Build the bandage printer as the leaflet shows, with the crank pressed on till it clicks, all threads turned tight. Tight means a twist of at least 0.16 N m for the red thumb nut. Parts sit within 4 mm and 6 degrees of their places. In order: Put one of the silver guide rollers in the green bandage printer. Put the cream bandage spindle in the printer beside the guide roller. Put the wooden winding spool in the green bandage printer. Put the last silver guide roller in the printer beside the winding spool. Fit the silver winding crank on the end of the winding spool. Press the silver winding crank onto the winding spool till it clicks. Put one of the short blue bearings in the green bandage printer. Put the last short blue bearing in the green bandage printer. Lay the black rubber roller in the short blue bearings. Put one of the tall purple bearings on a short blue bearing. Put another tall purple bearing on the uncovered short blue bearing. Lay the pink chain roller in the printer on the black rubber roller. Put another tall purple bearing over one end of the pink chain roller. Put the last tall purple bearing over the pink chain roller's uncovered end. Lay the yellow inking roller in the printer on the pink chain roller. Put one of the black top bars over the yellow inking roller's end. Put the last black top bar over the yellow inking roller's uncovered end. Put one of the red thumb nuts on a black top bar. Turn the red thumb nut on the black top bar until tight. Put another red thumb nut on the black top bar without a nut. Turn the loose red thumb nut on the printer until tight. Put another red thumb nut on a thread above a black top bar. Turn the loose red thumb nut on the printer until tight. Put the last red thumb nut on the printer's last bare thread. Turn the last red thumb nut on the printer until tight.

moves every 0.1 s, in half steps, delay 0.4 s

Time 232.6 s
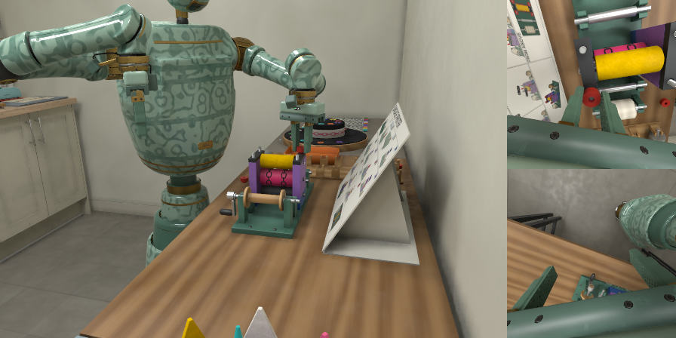C518 R436546464500600500468500595110e366506462 L532570498500600500421500562024e545533567

L496452507500490500500
L489454514502474501500
L478470524500450500500
L468490537500424500500e523476524
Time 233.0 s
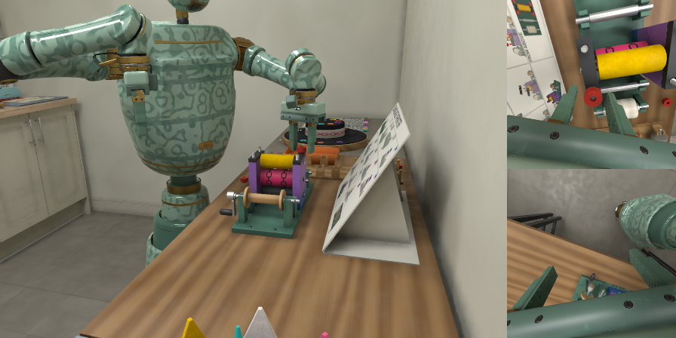C518 R436546464500600500468500595110e366506462 L533570498501600500422501563041e545533567

L463504545499410502500
L462510547499404502500
L460512546502402501500
L460510546502402501500
